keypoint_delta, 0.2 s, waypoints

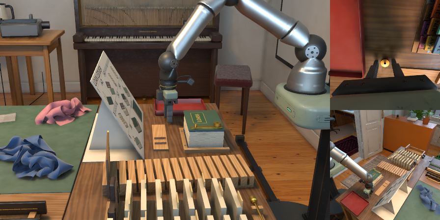R 15 556 1391, 0 100 0, 23 0 -97, 37. Base. Camera 575, 0 35 94, 100 -1 0

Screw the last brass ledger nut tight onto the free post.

R501503499498499501498500501 B500500500
